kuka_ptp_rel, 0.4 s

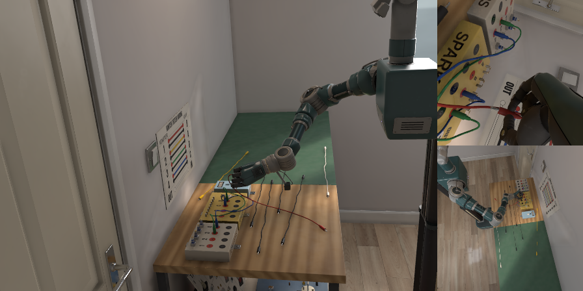R joints 62 37 -105 98 154 52 -146, 621 -75 139, 84 -38 -39, 42 91 0, 0, tips 18 35 106, 19 55 108, 7 45 63, -10 43 56, -22 42 51. Torso joints 875. Base. Camera 318 1413 851, 21 -91 -34, -98 -20 -8

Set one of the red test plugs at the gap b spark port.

PTP_REL {A1 -3.55, A2 -13.00, A3 2.57, A4 -15.63, A5 -0.50, A6 6.61, A7 1.34}
GRIP(0.4)
